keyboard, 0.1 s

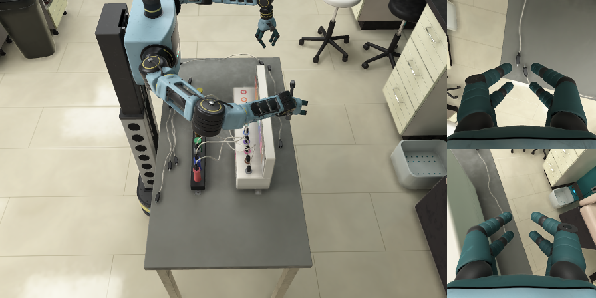R 284 1063 959, 35 74 58, 93 -19 -31, 28, tips 19 -22 131, 19 23 131, -19 22 131, -19 -22 131. L 218 1131 1452, 12 98 -14, -97 8 -23, 28, tips 19 22 131, 19 -22 131, -19 -22 131, -19 23 131. Base. Camera 1306, 0 82 58, 100 0 0

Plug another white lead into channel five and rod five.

R> a1 f11 s3 k3 q1 j1 x1 L> d3 f7 w3 i1 e1 j1
